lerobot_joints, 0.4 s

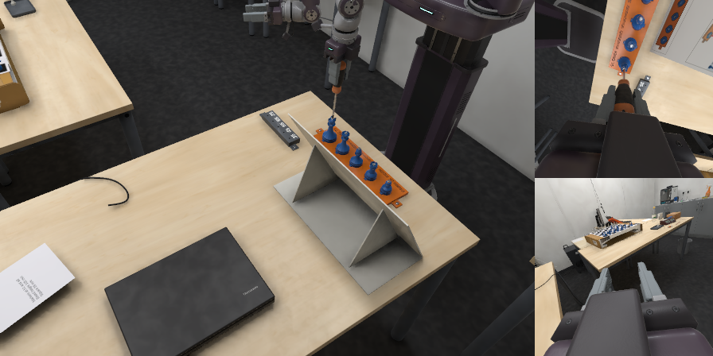R joints 36 56 60 79 1 -100 0, 417 -456 254, 79 -60 -9, -61 -80 0, 50. L joints -29 33 36 92 -1 20 128, 385 12 251, -1 1 -100, 99 14 -1, 31. Torso joints 875. Base. Camera 1100 761 942, -36 -56 -75, -85 53 0
{"right_j1.pos": 36.3, "right_j2.pos": 55.9, "right_j3.pos": 60.0, "right_j4.pos": 79.3, "right_j5.pos": 1.0, "right_j6.pos": -99.9, "right_j7.pos": 0.4, "right_grip.pos": 53, "left_j1.pos": -28.7, "left_j2.pos": 32.5, "left_j3.pos": 36.0, "left_j4.pos": 91.6, "left_j5.pos": -0.8, "left_j6.pos": 20.3, "left_j7.pos": 127.5, "left_grip.pos": 32, "t1.pos": 874.8, "forward.pos": 0.0, "left.pos": 0.0, "turn_left.pos": 0.0}

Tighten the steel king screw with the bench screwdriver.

{"right_j1.pos": 36.2, "right_j2.pos": 55.9, "right_j3.pos": 60.0, "right_j4.pos": 79.3, "right_j5.pos": 1.0, "right_j6.pos": -99.9, "right_j7.pos": 0.4, "right_grip.pos": 53, "left_j1.pos": -28.3, "left_j2.pos": 32.5, "left_j3.pos": 36.1, "left_j4.pos": 91.9, "left_j5.pos": -0.3, "left_j6.pos": 19.6, "left_j7.pos": 70.6, "left_grip.pos": 30, "t1.pos": 874.6, "forward.pos": 0.0, "left.pos": 0.3, "turn_left.pos": 0.0}
